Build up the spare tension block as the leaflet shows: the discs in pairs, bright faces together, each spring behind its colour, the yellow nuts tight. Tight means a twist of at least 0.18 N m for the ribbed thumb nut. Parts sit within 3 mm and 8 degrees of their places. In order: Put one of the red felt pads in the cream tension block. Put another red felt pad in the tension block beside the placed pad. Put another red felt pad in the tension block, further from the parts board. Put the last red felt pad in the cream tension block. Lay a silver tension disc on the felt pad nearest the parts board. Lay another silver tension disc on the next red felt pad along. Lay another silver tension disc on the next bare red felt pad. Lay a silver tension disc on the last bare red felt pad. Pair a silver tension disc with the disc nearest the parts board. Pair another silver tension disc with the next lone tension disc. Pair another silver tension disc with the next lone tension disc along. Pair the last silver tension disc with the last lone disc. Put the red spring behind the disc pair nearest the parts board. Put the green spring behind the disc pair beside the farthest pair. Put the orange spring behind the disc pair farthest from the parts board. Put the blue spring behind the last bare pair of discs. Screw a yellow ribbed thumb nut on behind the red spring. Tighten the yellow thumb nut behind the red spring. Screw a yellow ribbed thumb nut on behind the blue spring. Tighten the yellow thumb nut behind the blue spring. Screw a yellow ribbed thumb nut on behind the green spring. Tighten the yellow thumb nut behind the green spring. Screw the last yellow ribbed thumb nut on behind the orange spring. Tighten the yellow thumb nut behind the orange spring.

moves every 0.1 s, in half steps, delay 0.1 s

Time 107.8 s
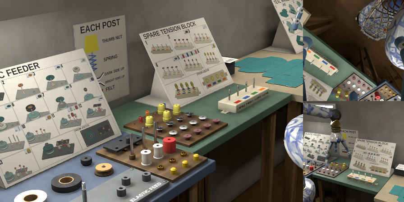C519 R626569609500600501456501410142t500418647i571541647m429541647e639494529

hold
B504499500
B513497500
B521495500
B524494500
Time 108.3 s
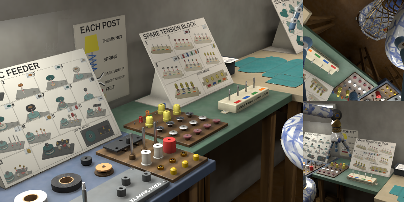C519 R622569612500600501456501410142t500418647i571541647m429541647e635494532

B519495500
B509498500
hold
hold
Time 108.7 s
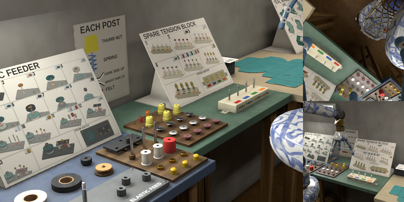C519 R618569615500600501456501410142t500418647i571541647m429541647e631494535

hold
hold
hold
R494506499t500503500i497499500m503498500
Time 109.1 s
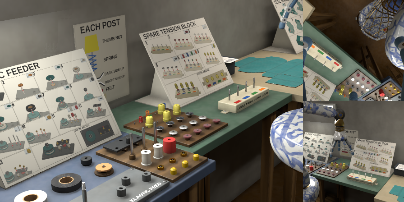C519 R618569615500600501456501410142t500418647i571541647m429541647e631494535

R484512498498500500500t500509500i493496500m507496500
R472522495t500512500i490494500m510494500
R461530492t500511500i491494500m509495500
R445542488t500508500i491495500m509495500
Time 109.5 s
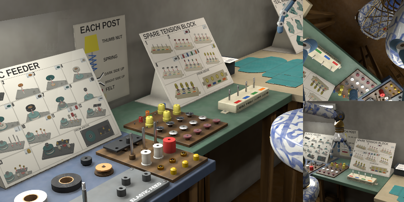C519 R613573615500600500456500410128t500428647i562536647m438536647e630494536

R433552486t500506500i491495500m509495500
R427558486t500505500i491495500m509495500
R423560485t500505500i491495500m509495500
R421564483t500506500i491495500m509495500
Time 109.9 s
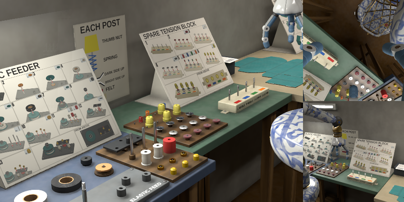C519 R597586611500600500456500410104t500437647i551529647m449530647e625493542

R419564483t500507500i490494500m509494500
R419562485t500508500i490494500m510494500
R421562485t500508500i490494500m510494500
R423562485502500500500t500508500i490494500m510494500
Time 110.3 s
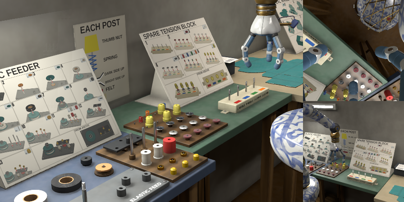C519 R579600608501600499456500410081t500446647i540523647m460523647e616494550

R427558486t500508500i489494500m511494500
R435550487t500509500i489494500m511494500
R449540490t500512500i489494500m511494500
R464526494t500512500i495497500m505497500
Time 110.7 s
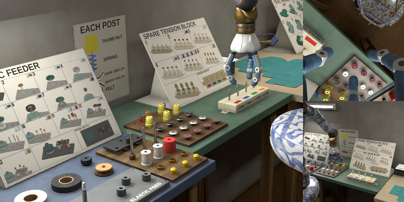C519 R565611605501600500456500410056t500457647i528516647m472516647e605496557

R478516496t500513499i495497499m505497499
R490508497t500513499i497498499m504498499
Rt500504499i493496498m507496498
Rt500510496i483490493m517490493
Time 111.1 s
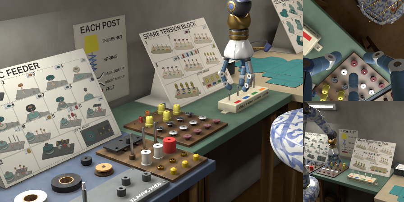C519 R562614604501600500456500410038t500471646i523513646m478513646e602497558

Rt500503500i499500500m501500500
R498500502t500507499i495497498m505497498
R494504501500504500500t500497503i508505504m492505504
R488508501500514500500t500499501
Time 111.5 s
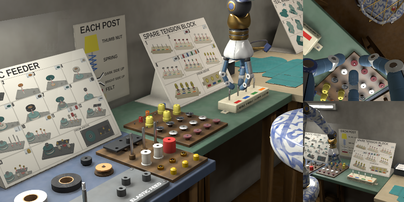C519 R562614604500600500455500411025t500476645i516510644m484510644e602497559

R478514500500544500500
R470520499500574500500
R468522500502590500500
R468522500502596500500i501500500
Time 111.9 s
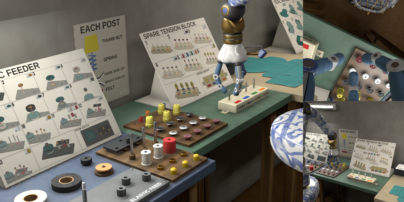C519 R556618604500600500419500442034t500474646i521513647m479513647e595499560

R468522498502596500500
R468522498500596500500
R468522500500598502500
R470524501502598500500
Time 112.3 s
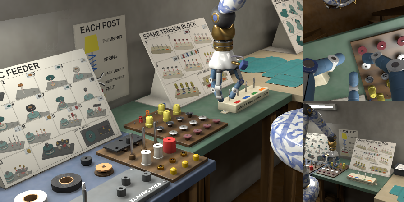C519 R549623604500600500401500512035t500474646i522513647m479513647e587503561

R474528499502592500500
R476534497502584500500
R486534500500552500500
R494530499500520502500
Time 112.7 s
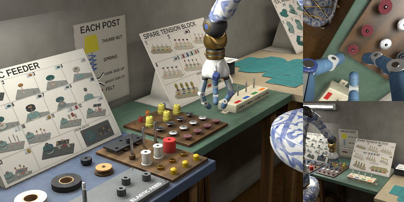C519 R544630604501600500423501563035t500474646i522513647m479513647e578508561

R500522500
R502514500
R500508500500500500500
R500502500
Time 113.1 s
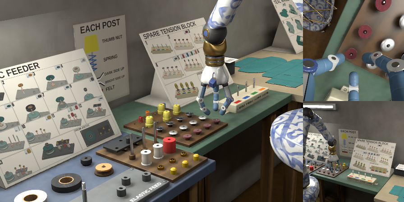C519 R544634604500600500424500565035t500474646i522513647m479513647e576509562

hold
hold
R500500498
R502504496
R503506494
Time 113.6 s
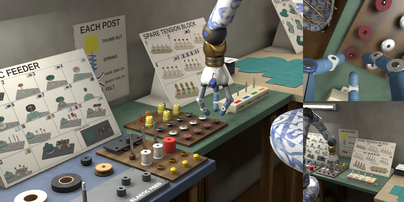C519 R544634603500600500424500565035t500474646i522513647m479513647e576509562

R505510494
R505516494
R503520494
R502522496
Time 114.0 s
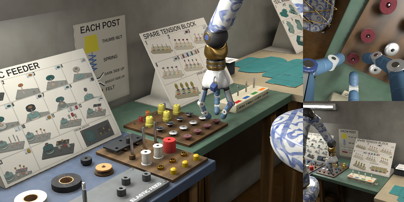C519 R545637602500600500424500565035t500474646i522513647m479513647e574510563

R502520500
R500514500
R498508500
hold
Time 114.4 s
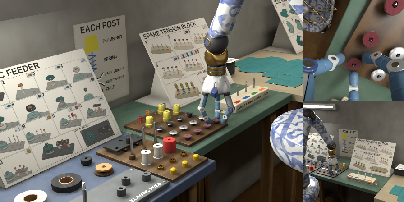C519 R545641602500600500424500565035t500474646i522513647m479513647e573512564

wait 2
Rt500504501i495497500m505497500
hold
Rt500505500i495497500
Rt500506500i495497500m505497500
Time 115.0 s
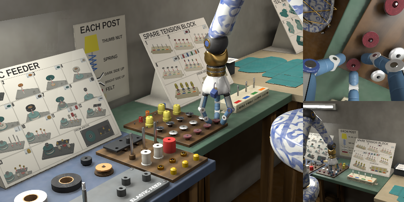C519 R545641602500600500424500565027t500478647i518511647m482511647e573512564

Rt500506500i495497500m505497500
Rt500505500i495497500m505497500
Rt500503499i496498498m504497498
Rt500505497i493496496m507496496
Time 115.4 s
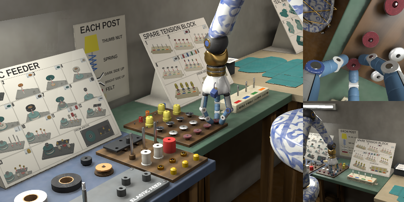C519 R545641602500600500424500565021t500481648i516509648m485509648e573512564

R500498500
R500490500
R502478500i494497497e506490485
R502466500
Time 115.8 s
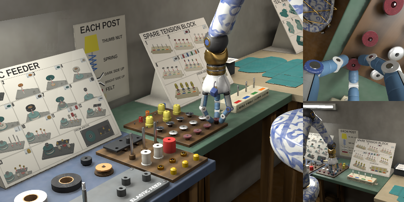C519 R545638602500600500424500565020t500482647i515509647m485509647e574511563

R503456506
R506446519
R516444538
R526448559
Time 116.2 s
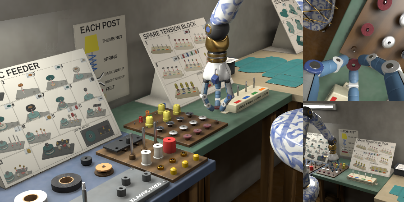C519 R547627606500600500424500565020t500482647i516509647m485509647e580506560

R531458580
R538468593
R540476595
R538478591
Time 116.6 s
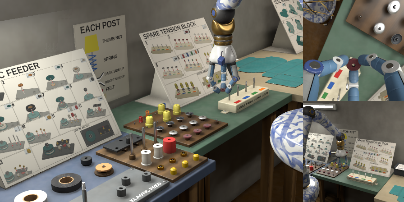C519 R554620625500600500424500565020t500482647i516509647m485509647e583507568

R535482582
R530488572
R522502555
R514518536
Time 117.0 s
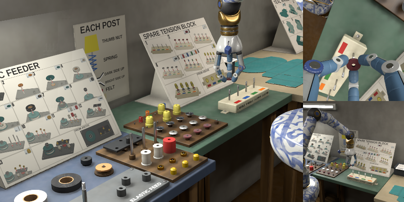C519 R561617641500600499424500565020t500482647i516509647m485509647e583510577

R508524519
R503520506
R500514500
hold
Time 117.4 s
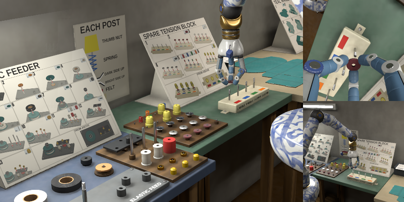C519 R562622644500600500424500565020t500482647i516509647m485509647e582513580

hold
hold
R498502500
R496506500
R498510500
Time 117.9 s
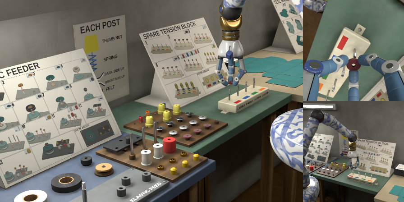C519 R562622644500600500424500565020t500482647i516509647m485509647e581513580

R498512500
R500516500
R500516500
R500514500
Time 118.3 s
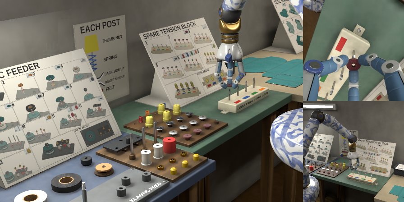C519 R561626644500600500424500565020t500482647i516509647m485509647e581515581

R500510500
R500508500
R500510500
R500514500
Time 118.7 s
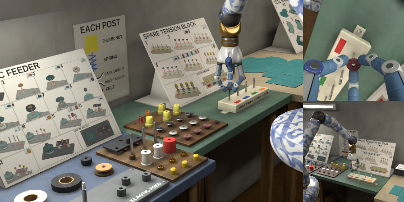C519 R561628644500600500424500565020t500482647i516509647m485509647e580516582

R500518500
R500520500
R500520500
R500520498
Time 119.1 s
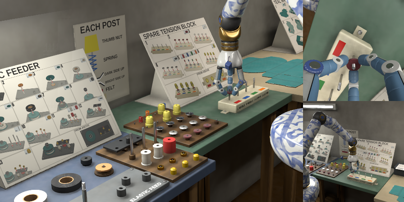C519 R561632644500600500424500565020t500482647i516509647m485509647e579517584

R500520500
R500514500
R500508500
hold
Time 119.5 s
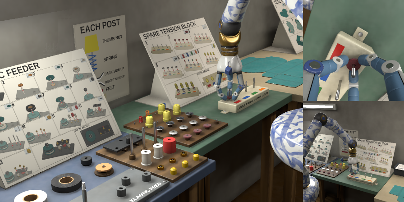C519 R561636644500600500424500565020t500482647i516509647m485509647e578519585

hold
Rt500503499i495498498m505497498
R502498500t500501499i498499499m502499499
R502494500t500499500i501500500m499500500
R500488500t500499500i501501500m499501500
